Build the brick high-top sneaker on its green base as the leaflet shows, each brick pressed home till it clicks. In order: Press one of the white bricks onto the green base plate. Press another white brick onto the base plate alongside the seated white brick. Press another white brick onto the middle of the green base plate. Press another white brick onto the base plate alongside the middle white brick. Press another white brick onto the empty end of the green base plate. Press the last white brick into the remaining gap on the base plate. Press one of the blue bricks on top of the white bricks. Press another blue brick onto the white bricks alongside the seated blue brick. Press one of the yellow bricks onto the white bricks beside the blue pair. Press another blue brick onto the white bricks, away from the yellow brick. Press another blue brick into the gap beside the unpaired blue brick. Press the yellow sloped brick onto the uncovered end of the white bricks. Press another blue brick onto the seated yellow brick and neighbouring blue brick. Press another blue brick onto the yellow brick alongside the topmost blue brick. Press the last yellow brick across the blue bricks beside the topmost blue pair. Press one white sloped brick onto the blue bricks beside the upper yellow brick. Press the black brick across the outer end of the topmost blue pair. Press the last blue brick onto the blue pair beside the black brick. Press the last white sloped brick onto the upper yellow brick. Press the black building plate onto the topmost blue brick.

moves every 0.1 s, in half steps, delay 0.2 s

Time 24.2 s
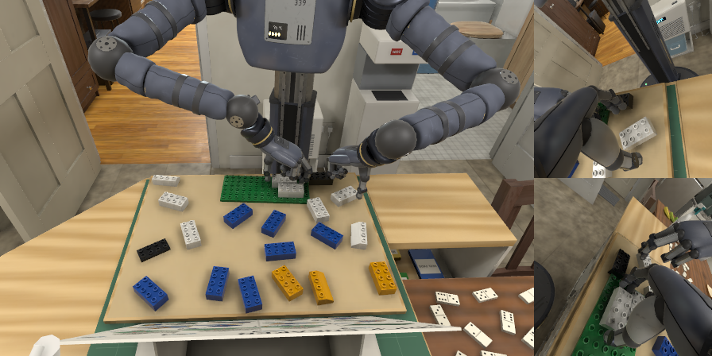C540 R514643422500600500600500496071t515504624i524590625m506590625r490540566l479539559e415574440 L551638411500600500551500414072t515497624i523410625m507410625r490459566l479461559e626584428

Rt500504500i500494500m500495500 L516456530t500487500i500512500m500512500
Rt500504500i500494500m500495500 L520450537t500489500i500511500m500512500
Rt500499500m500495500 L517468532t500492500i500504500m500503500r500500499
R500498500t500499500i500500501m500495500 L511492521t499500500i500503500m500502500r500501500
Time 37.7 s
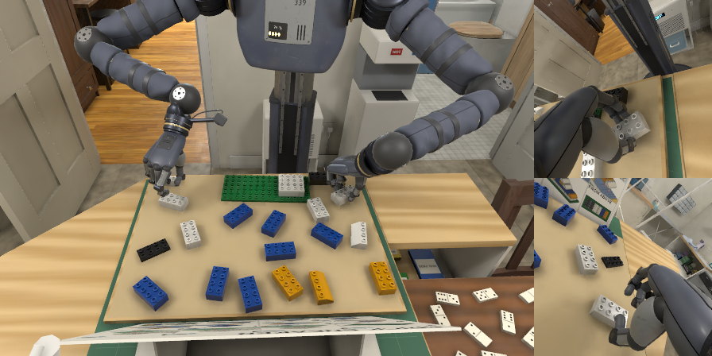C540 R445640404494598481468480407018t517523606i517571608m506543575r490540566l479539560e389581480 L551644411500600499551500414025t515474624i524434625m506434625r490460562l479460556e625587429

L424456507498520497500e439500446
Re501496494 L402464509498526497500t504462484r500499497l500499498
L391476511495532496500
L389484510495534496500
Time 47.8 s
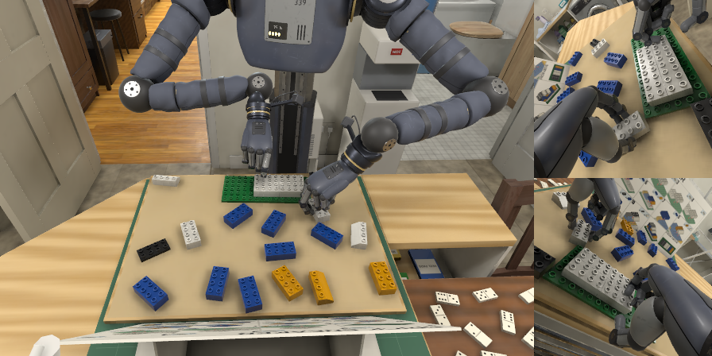C540 R500643427500599485501485401019t516523607i517570608m506544574r490540566l479539559e418603457 L533645398500600500596500527025t515474624i523433625m507434625r490458557l478458551e628592436

R467488462500456500500 L498490501
R460490454499448498500e415410522 L497476502500498500500
R457492449499442498500 L484464505500490500500e497492488
R456492447499440498500 L466460514501478497500
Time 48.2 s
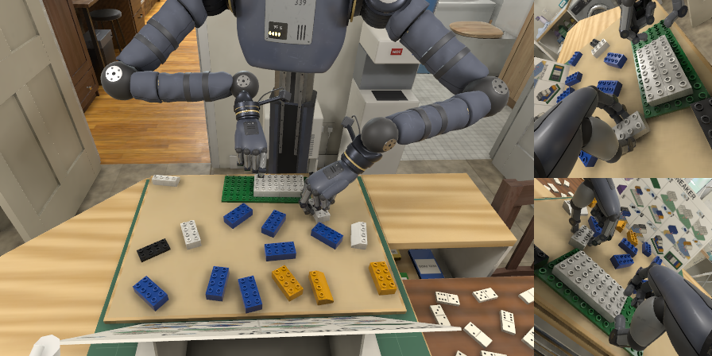C540 R495640421503599485522485404019t516523607i517570608m506544574r490540566l479539559e407593458 L533644398500600500596500527025t515474624i523433625m507434625r489458556l478458551e628591436

R456492447499440498500 L450462522501464494500
R457494449501440497500 L436472530501454494500
R463494455500448496500 L439480526501456497500
R473494465498466497500 L457488517499470498500
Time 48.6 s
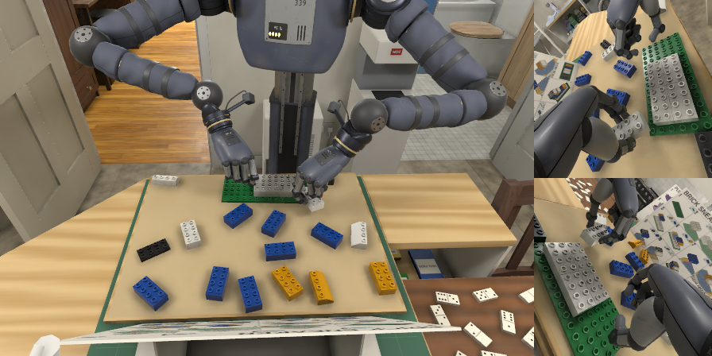C540 R487638411509599487560484422019t516523607i517570608m506544574r490540566l479539559e394574462 L527637401502600501591498542025t515474624i523433625m507434625r489458556l478458551e624593433

R482496476499478498500 L474494511499480498500
R492498484502480499500 L479496511502482499500
R492498484500480500500 L479496511502484499500
R484498474497484499500e561404443 L476496510501484497500
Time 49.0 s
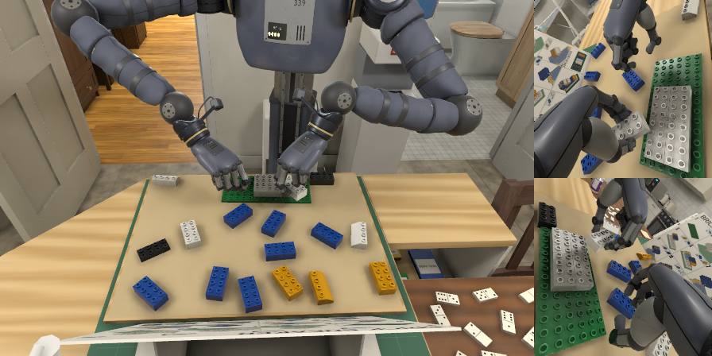C540 R481637403514598490580482442019t516523607i517570608m506544574r490540566l479539559e394555457 L517633405503600501578497563025t515474624i523433625m507434625r489458556l478458551e613601429

R481496477498484501500e550432462 L477498509499484498500
R485498488500482500500e526470481 L477498509500484500500
R488500491503484501500e509496492 L480498510500486500500
R488500489503486501500 L480496510501486497500
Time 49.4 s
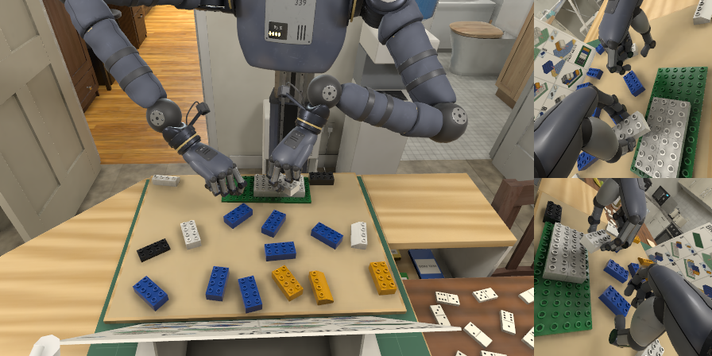C540 R478637399516598490586481453019t516523607i517570608m506544574r490540566l479539559e405537446 L512633407504600502569496572025t515474624i523433625m507434625r489458556l478458551e605605428

R490502487500486500500 L480498510501486497500
R492500486500484500500e509500492 L481498507500486500500
R490500487500484500500 L483498506500488500500
R489498486500486500500 L482498509502488499500t504462483i499518494
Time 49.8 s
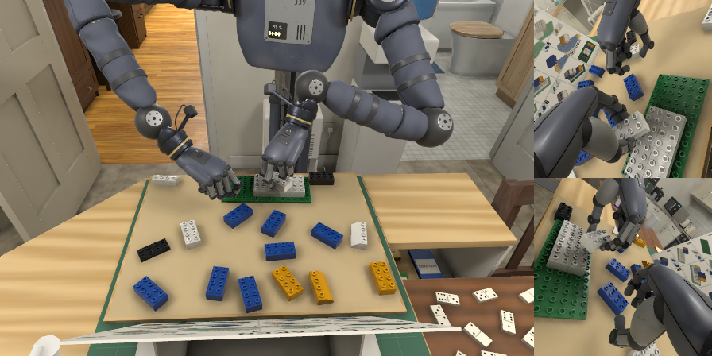C540 R476637397517598493591482463019t516523607i517570608m506544574r490540566l479539559e407536445 L508632409505600503561495579025t515474624i523433625m507434625r489458556l478458551e598608427

R482498478500478500500e515506486 L471498513501478497500
R472498463499460498500e521524477 L450500522502462496500
R462500450499446498500e524550471 L432500528503452498500
R456502445500440500500e531570467 L426504532503446498500e375516511
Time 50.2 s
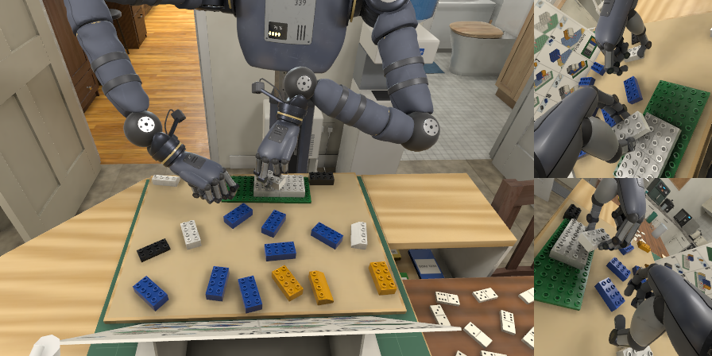C540 R473636393518598495595482476019t516523607i517570608m506544574r490540566l479539559e409537442 L503632411505600504551494586025t515474624i524434625m507434625r489458556l478458551e589611427

R458504448502444499500e542580465 L431512533503448498500e396476477
R465506456502450499500e553582465 L445522529503456498500e422434442
R475508464500460500500e558574469 L468530517501466497500e451436448
R485514476501474502500e550558478 L491536508502480499500e483474480
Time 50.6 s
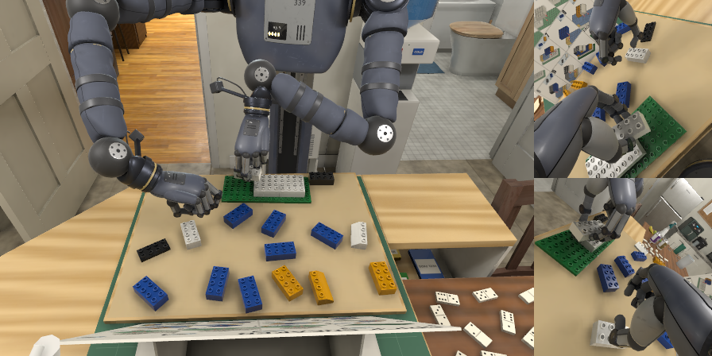C540 R464637383519598503597481516019t516523607i517570608m506544574r490540566l479539559e416550436 L488633418504600509516491598025t515474624i524434625m507433625r489458556l478458551e565612426

R493514488501486502500 L503530505
hold
R500500500 L501502502
hold
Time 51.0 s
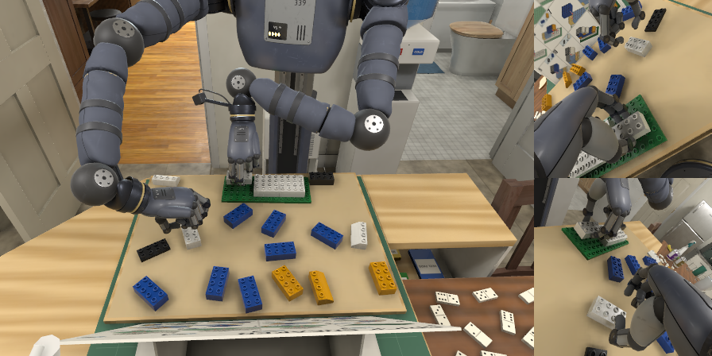C540 R460639377518598507591480536019t516523607i517570608m506544574r490540566l479539559e426563431 L485640420503599510500490600025t515474624i524434625m507433625r489458556l478458551e560605420

hold
R498510501 L503508501
R499520503499500498500 L505516504
R501528502e507532503 L507514507
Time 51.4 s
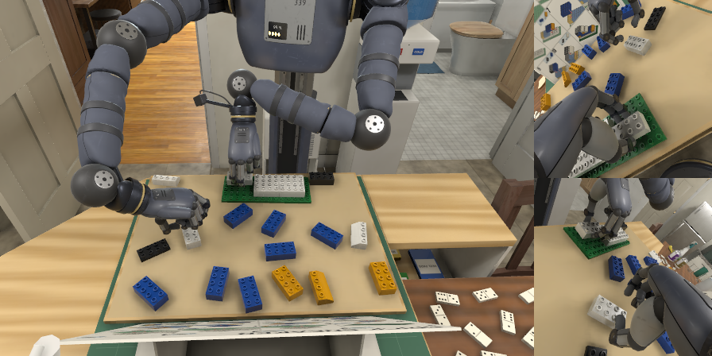C540 R460639377518598507591481537019t516523607i517570608m506544574r490540566l479539559e427563430 L485640421503599510500490599025t515474624i524434625m507433625r489458556l478458551e560605420

R501530502 L508506509498500501500
R500526500 L504508507488500503500
R500516500 L500512504480500505500
R501508502 L499518503486500504500
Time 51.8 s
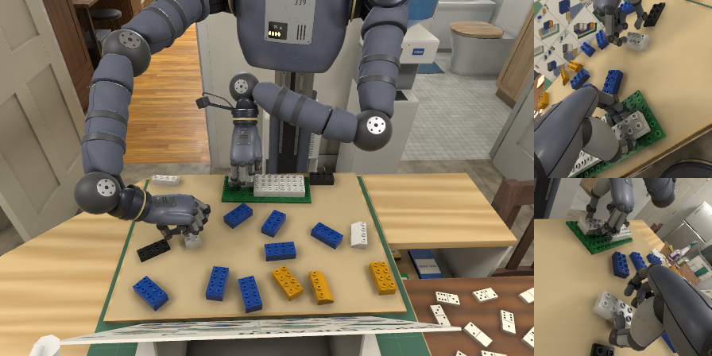C540 R460645378519598507591480537019t516523607i517570608m506544574r490540566l479539559e428568431 L486642421503600509500491600025t515473624i524433625m507433625r489458556l478458551e561606421

L499526498
L498530497
L498532497
L499532498
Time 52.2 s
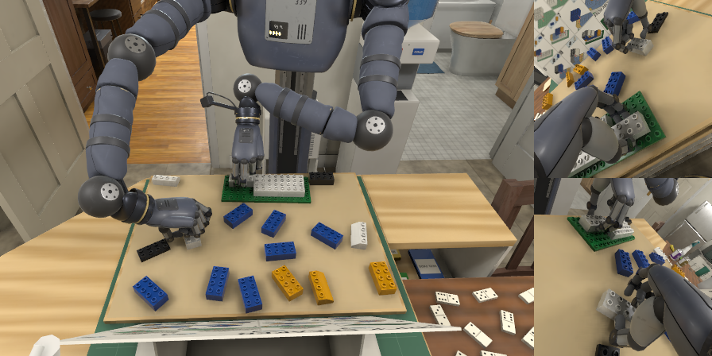C540 R460647378519598507591480537019t516523607i517570608m506544574r490540566l479539559e430570431 L486644422499600500500500600025t514474624i524434625m507434625r489458556l478458551e562607422

L499530498501500497500
L499518498
L499506498e500498496
L499504498e501496494
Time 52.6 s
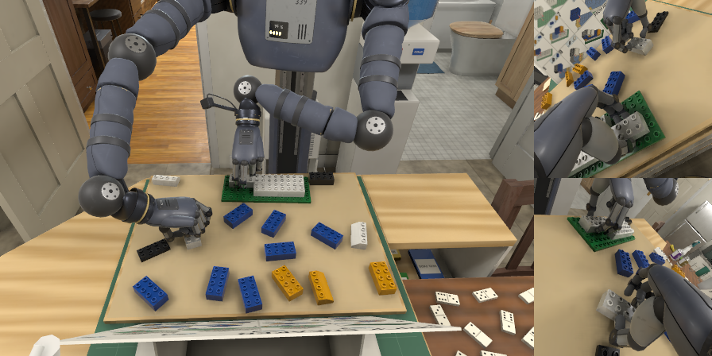C540 R461647378518598507591480537019t516523607i517570608m506544574r490540566l479539559e430570431 L486644422499600499500501600025t513475624i524435624m507435624r489458556l478458551e562607422

hold
hold
hold
Rt501504500i501495500 L499502498t504470489i498513496m499514494
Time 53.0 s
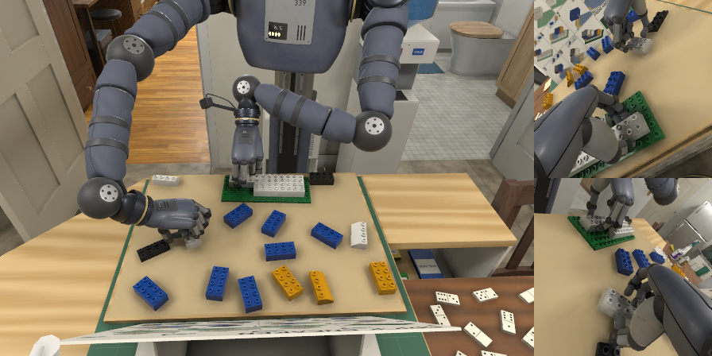C540 R460647378519598507591480537019t516523607i517570608m506544574r490540566l479539559e429570431 L486644422500600500500500600025t514475624i524435624m507434624r489458556l478458551e561607421

Rt501505500 L499500498t501489498i499504499m500505499
Ri501495500 L499500498t500501500i500499500m500499500
Rt500503500i500494500 L500498500t500502500i500498500m500498500
R500500500 L500498500t500502500i500497500m500497500
